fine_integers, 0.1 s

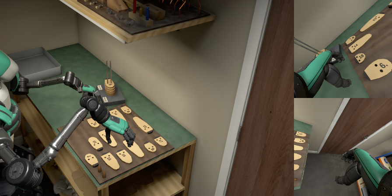R 524 -362 348, 1 0 -100, 98 -21 1, 61, tips 15 9 124, 21 85 126, 4 85 125, -12 86 122, -28 88 109. L 484 299 90, 3 1 -100, -96 -29 -3, 70, tips 15 -4 125, 24 -89 126, 6 -89 126, -10 -40 66, -21 -39 60. Base. Camera 329 -1376 1248, 24 80 -56, 96 -27 3
52385,-36191,34781,24427,19660,138,6139,1510,853,12440,2094,8475,12577,411,8509,12536,-1239,8634,12168,-2754,8793,10909,48371,29908,9015,-25038,18529,-313,6953,1467,-441,12460,2396,-8890,12575,613,-8898,12558,-959,-3988,6643,-2126,-3878,5979,0,0,0

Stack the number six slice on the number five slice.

52387,-36196,34772,24430,19668,131,6207,1468,781,12421,2091,8494,12577,410,8527,12538,-1242,8615,12167,-2755,8825,10941,47830,25067,7641,-25382,18177,-217,6957,1483,-410,12454,2391,-8953,12567,609,-8937,12557,-962,-4006,6591,-2108,-3950,5937,1,9,-2
